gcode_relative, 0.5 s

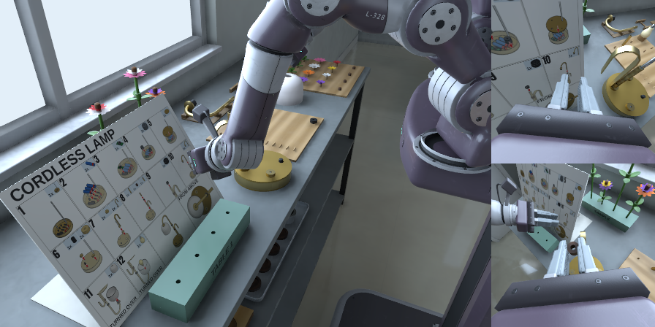R 487 68 1089, 49 58 -65, 77 -64 0, 20. L 541 245 953, 68 -48 -55, -57 -82 1, 20. Base. Camera 140 864 1421, 36 -76 -55, -90 -43 0

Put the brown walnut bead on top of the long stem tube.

T1 G91 G1 X23.4 Y3.0 Z-10.7 A0.0 B0.0 C0.0 S15.3
